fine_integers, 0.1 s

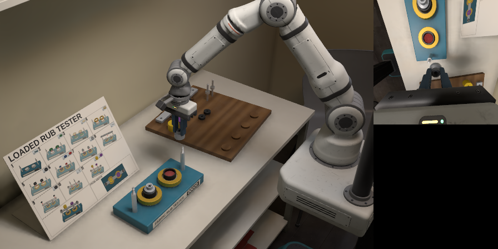R 530 217 198, 0 -1 -100, 100 0 0, 21. Base. Camera -286 1307 1203, 47 -66 -58, -81 -59 1
53005,21696,19834,22193,22139,-15,2073,0,0,0

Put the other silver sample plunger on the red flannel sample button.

51707,27054,20011,22217,22169,14,1233,17,0,0
